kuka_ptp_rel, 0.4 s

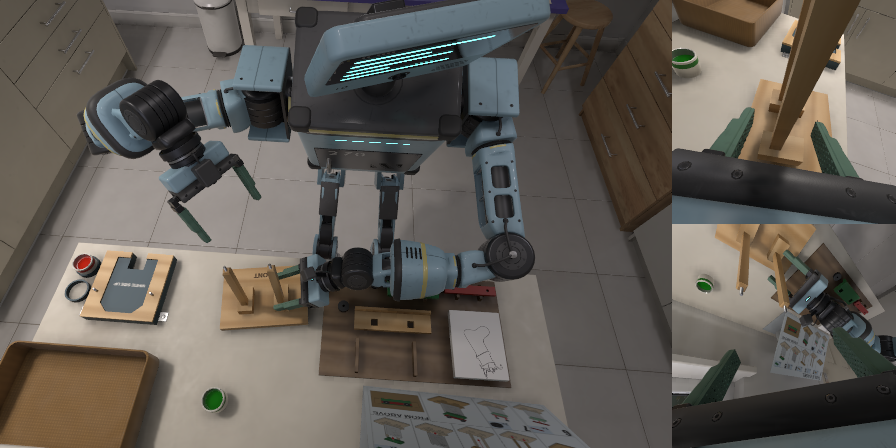R joints 115 70 -43 127 -68 91 -170, 397 -255 387, 34 44 -83, -80 60 -1, 110. L joints 100 12 -95 100 -125 26 18, 437 -190 110, 12 -86 -50, -99 -14 0, 68. Torso joints 388. Base. Camera 750 -47 973, -51 -2 -86, -7 100 1

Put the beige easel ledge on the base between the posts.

R: PTP_REL {A1 0.11, A2 -0.15, A3 -0.03, A4 0.05, A5 -0.04, A6 0.07, A7 0.19}
L: PTP_REL {A1 0.35, A2 4.00, A3 0.55, A4 4.34, A5 0.27, A6 0.66, A7 -0.16}
L: GRIP(69.9)
